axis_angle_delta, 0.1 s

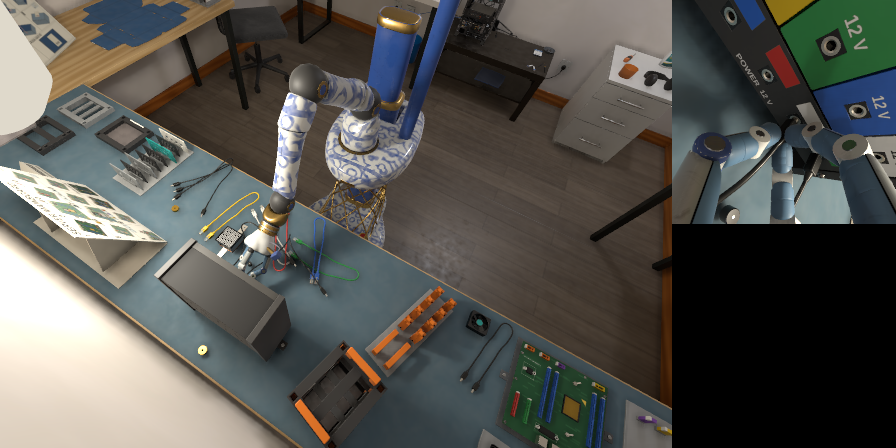R 719 -79 68, 84 -7 -54, 19 -89 42, 5, tips 0 -12 147, 8 5 145, -10 4 146. Base. Camera 938 270 953, -49 -18 -85, -44 90 7

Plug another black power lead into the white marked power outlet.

position: 1.1 -0.2 -0.1; rotation: -0.18 -0.96 -0.23 0.3; gripper: 0.0; thumb: 0.0 0.7 -0.3; index: -0.5 -0.3 -0.3; middle: 0.7 -0.2 -0.2
base: 0.0 0.0 0.0
